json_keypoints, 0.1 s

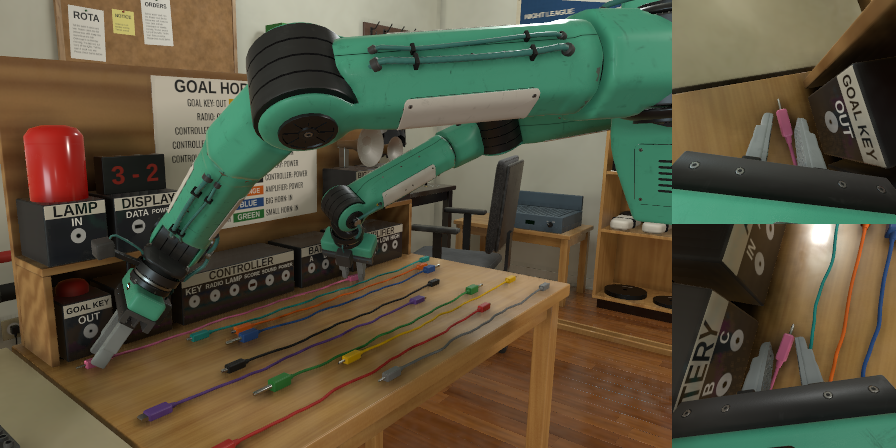R 688 35 18, 30 -52 -80, -92 -37 -11, 27. L 702 610 19, 32 51 -80, 91 -41 9, 26. Base. Camera -57 955 359, 64 -74 -19, -76 -65 0
{"right": {"points": [652.0, 97.5, 114.8, 709.2, 44.0, 20.9, 666.3, 26.9, 16.0]}, "left": {"points": [663.7, 548.8, 115.6, 722.6, 600.2, 21.6, 680.8, 619.3, 17.3]}, "base": [0.0, 0.0, 0.000]}

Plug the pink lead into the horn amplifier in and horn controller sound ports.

{"right": {"points": [658.0, 97.7, 118.0, 702.9, 40.2, 20.1, 659.3, 30.1, 16.4]}, "left": {"points": [670.6, 547.6, 117.9, 717.4, 604.3, 20.4, 674.6, 616.4, 17.2]}}
